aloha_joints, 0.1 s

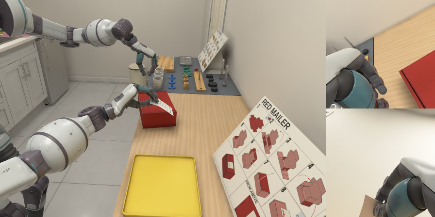R joints 60 33 -78 111 116 48 -75, 684 113 1035, 82 44 -35, 31 18 94, 0, tips 22 48 153, 29 64 153, 6 63 154. L joints 27 67 -9 122 44 -78 49, 607 454 1029, 1 -1 -100, -96 -28 -1, 10, tips 21 -43 153, 30 -73 154, 6 -73 154. Torso joints 524. Base. Camera 796 -752 1460, -7 88 -47, 100 9 3
[0.467, 1.174, -0.149, 2.123, 0.770, -1.369, 0.859, 0.08, 0.021, -0.043, 0.153, 0.030, -0.073, 0.154, 0.006, -0.073, 0.154, 1.040, 0.575, -1.369, 1.943, 2.023, 0.845, -1.301, 0.00, 0.022, 0.048, 0.153, 0.029, 0.064, 0.153, 0.006, 0.063, 0.154, 0.524, 0.000, 0.000, 0.000]

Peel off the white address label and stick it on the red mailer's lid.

[0.465, 1.175, -0.147, 2.123, 0.771, -1.367, 0.859, 0.08, 0.021, -0.043, 0.153, 0.030, -0.073, 0.154, 0.006, -0.073, 0.154, 1.030, 0.458, -1.394, 1.907, 2.009, 0.892, -1.362, 0.00, 0.023, 0.064, 0.148, 0.029, 0.057, 0.150, 0.007, 0.058, 0.151, 0.524, 0.000, 0.000, 0.000]
